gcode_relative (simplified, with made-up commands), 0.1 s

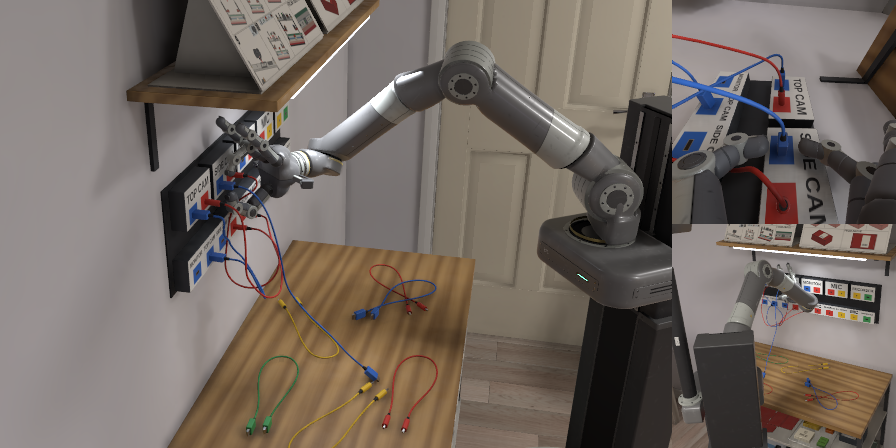R 803 -254 1227, 91 40 4, -4 -2 100, 34, tips 0 -30 158, 30 124 157, 0 28 160, -30 125 157. Base. Camera 1164 1232 1852, -34 -84 -42, -93 37 1

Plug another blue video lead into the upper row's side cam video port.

G91 G1 X-1.3 Y-0.6 Z0.0
